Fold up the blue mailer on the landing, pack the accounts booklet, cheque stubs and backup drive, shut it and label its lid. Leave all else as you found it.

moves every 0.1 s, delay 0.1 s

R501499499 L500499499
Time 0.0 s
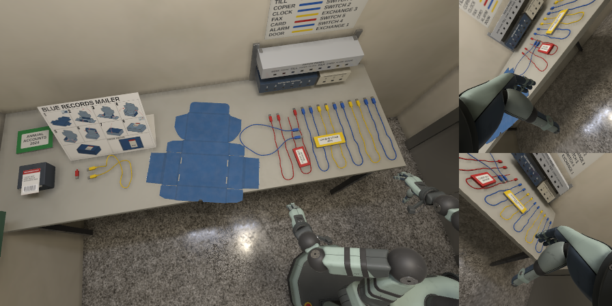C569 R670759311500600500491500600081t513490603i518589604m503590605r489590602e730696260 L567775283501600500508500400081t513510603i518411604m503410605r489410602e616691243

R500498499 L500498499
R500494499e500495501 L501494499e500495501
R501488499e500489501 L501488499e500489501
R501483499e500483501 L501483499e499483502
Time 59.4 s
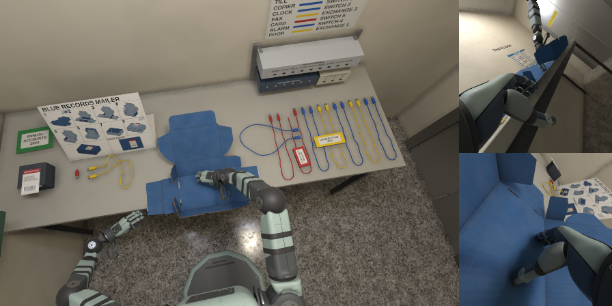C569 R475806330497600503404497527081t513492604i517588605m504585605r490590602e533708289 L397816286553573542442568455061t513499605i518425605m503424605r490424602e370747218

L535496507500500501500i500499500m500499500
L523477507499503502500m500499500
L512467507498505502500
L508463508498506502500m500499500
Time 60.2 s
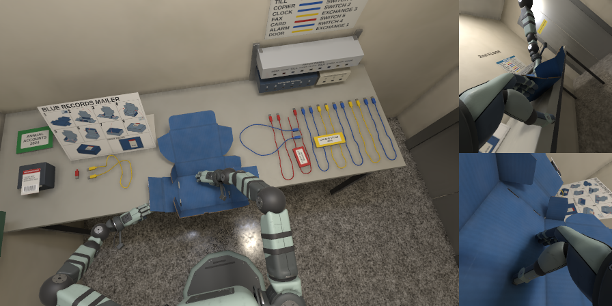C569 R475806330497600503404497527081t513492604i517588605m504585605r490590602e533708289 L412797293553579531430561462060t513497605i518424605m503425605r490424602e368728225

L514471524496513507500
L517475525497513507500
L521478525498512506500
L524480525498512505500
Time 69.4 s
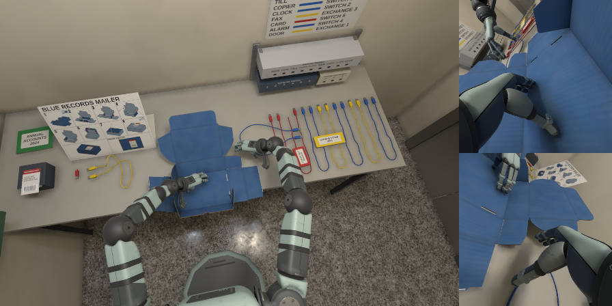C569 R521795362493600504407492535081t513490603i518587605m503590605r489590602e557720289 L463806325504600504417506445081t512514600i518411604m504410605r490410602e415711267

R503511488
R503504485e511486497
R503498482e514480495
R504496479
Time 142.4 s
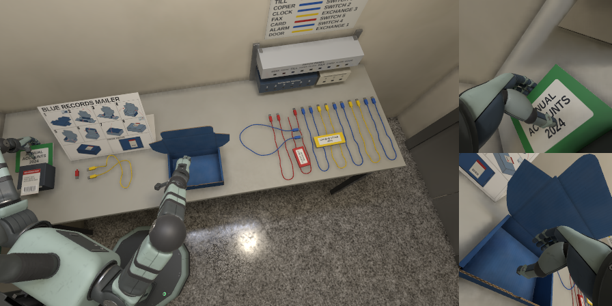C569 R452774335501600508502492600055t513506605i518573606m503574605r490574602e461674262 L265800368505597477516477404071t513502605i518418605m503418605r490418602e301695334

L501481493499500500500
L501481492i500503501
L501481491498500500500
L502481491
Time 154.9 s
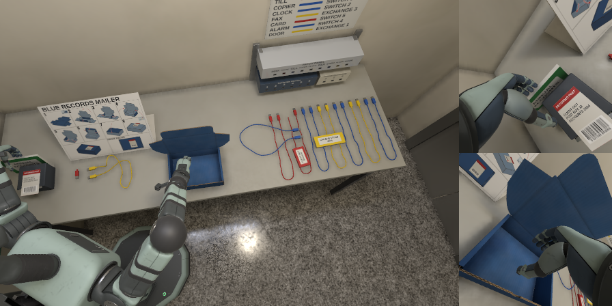C569 R452774335501600508502492600055t513506605i518573606m503574605r490574602e461674262 L269771344507591459515459410070t513502605i518420605m503419605r490419602e314674325

L500502501487500497500m500494501
L500501503483499497500
L499502504482499496500m500495501
L499503504481500496500
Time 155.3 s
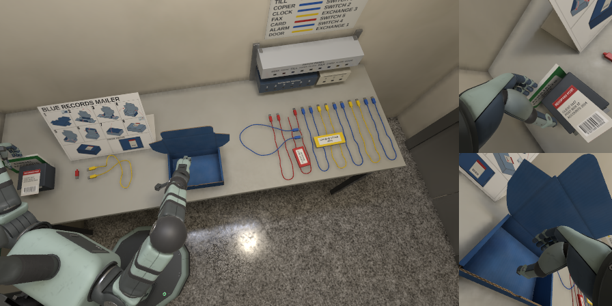C569 R452774335501600508502492600055t513506605i518573606m503574605r490574602e461674262 L269770345509585447514447417070t513502605i518420605m503419605r490419602e314676326

L499503503481500496500
L499503503482500496500
L499503503483500496500m501489500
L499503504483500496500m501487500
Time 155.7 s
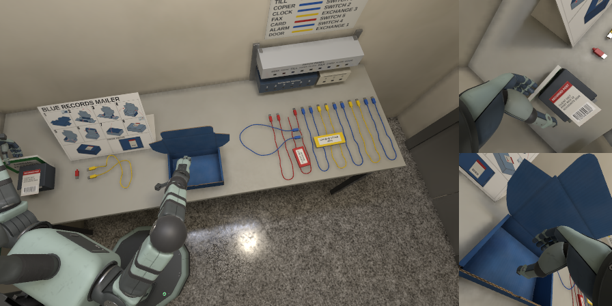C569 R452774335501600508502492600055t513506605i518573606m503574605r490574602e461674262 L268769347513568427510426433067t513502605i518420605m503424605r490419602e309682329

L499503504483500497500m501485500
L500503502488500498500m500484500
L500503500494499499500m500482499
Lm499481499
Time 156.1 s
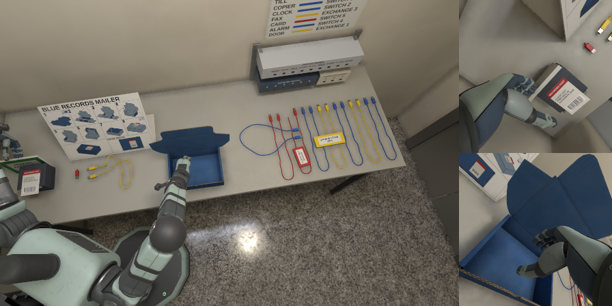C569 R452774335501600508502492600055t513506605i518573606m503574605r490574602e461674262 L268769349515550414507413451067t513502605i518420605m504426605r490419602e301688331

Lm499480499
L501502498500500499500m499488500
Lm499513499
L500503498
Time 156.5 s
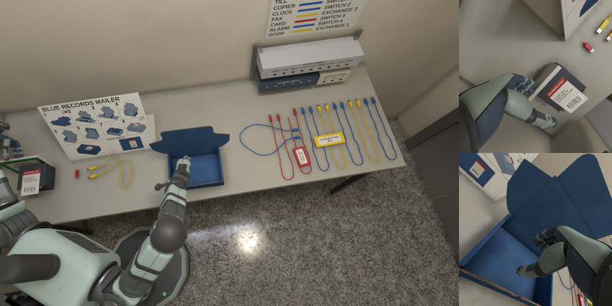C569 R452774335501600508502492600055t513506605i518573606m503574605r490574602e461674262 L268769349515548414507412452067t513502605i518420605m503425606r490419602e300689331

hold
hold
hold
hold
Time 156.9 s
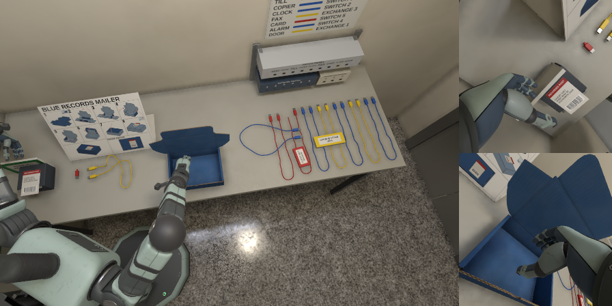C569 R451774335501600508502492600055t513506605i518573606m503574605r490574602e461674262 L268770349516548414507412453061t513502605i518420605m503438605r490419602e300689331

hold
hold
hold
hold
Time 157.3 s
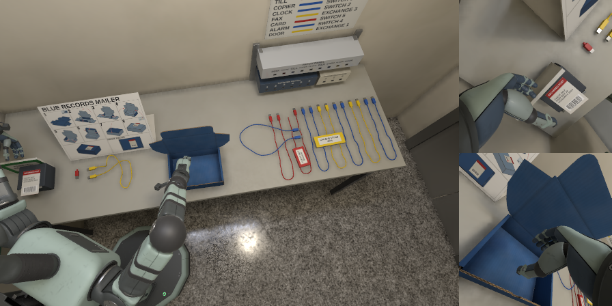C569 R452774335501600508502492600055t513506605i518573606m503574605r490574602e461674262 L268769348516548414507412452061t513502605i518420605m503438604r490419602e300689331

hold
L500502498507500501500i499504501m501499501r500501500
L500505498514500503500t500496500i499507501r500505500
L500505497517500503500t500492499i500510500r500508500
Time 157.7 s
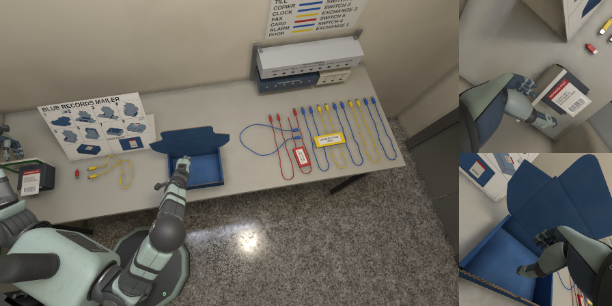C569 R452774335501600508502492600055t513506605i518573606m503574605r490574602e461674262 L267771349515554417508416446060t513502605i518422606m503437605r490420602e301688331

L500505497517500503500t500490500i500510500r500510500
L499505497517500503500t500490500i500509500r500511500
L499506497517500503500t500490500i500504500r500510500
L499506496517500503500t500492500i500505500r500504500
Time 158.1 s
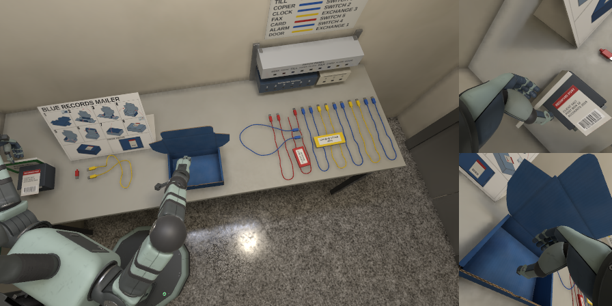C569 R452774335501600508502492600055t513506605i518573606m503574605r490574602e461674262 L267774348512574434512433426043t513491605i517434606m504437605r490432603e308683330

L499505496517500503500t500493499i500506499m500503499r500503500
L500505496517500503500t500501500i500502500m500501500
L500505495517500503500t500499500i500501500
L500505495517500503500i500499500e498498498
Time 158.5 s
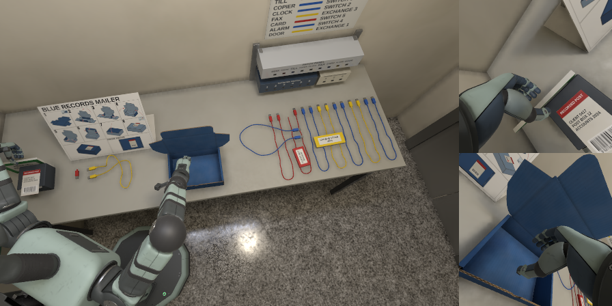C569 R452774335501600508502492600055t513506605i518573606m503574605r490574602e461674262 L267778348509589456514455412034t513485604i517438605m504438605r490436603e310679328

L499505495517500503500e495499498
L499506495516500503500e489498495
L499506495516500503500e484498493
L500506494517500503500e480501493
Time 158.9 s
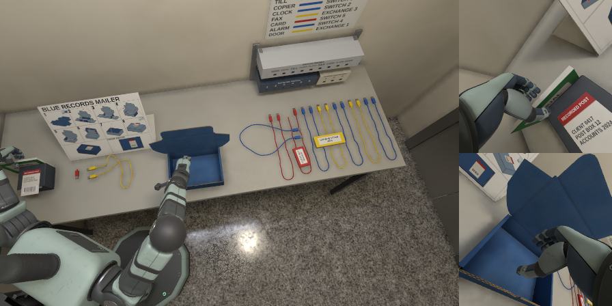C569 R452774335501600508502492600055t513506605i518573606m503574605r490574602e461674262 L266781347505598480516479404034t513484605i517437605m504438605r490436603e307678326

L500505494516500503500
L500502496510500502500
L500500499
hold
